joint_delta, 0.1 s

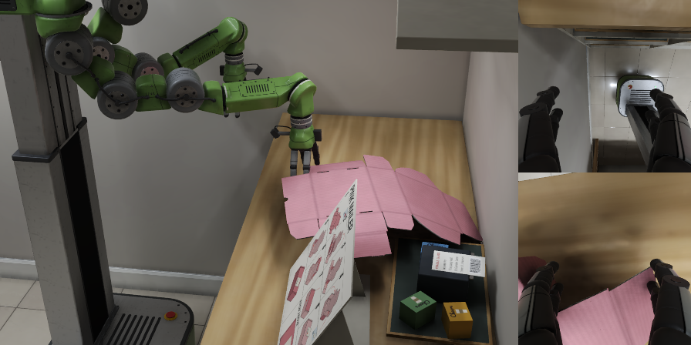R joints -22 36 40 14 31 -105 -31, 635 14 926, 8 -1 -100, 8 100 -1, 126, tips 18 -74 147, 18 74 146, -18 74 146, -18 -74 147. L joints 36 -40 86 65 58 -145 112, 355 394 958, 0 -1 -100, 0 -100 1, 126, tips 18 74 147, 18 -74 147, -18 -74 147, -18 74 147. Torso joints 766. Base. Camera 863 -1796 1931, -17 86 -48, 98 18 -3

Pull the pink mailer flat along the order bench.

R501529432499481550473500t500500500i500499500m500497501r500498499 L494557503427568547505484t500488500i500512500m500512500r500488500 B500500500
